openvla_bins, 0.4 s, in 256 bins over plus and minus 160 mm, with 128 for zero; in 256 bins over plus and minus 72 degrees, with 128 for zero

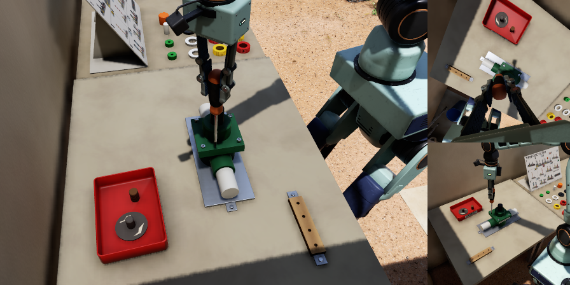R 4 -106 697, -1 67 74, -85 -40 35, 28. Base. Camera 717, 1 -67 -74

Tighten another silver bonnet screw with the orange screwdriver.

155 122 131 128 78 73 0 128 128 128
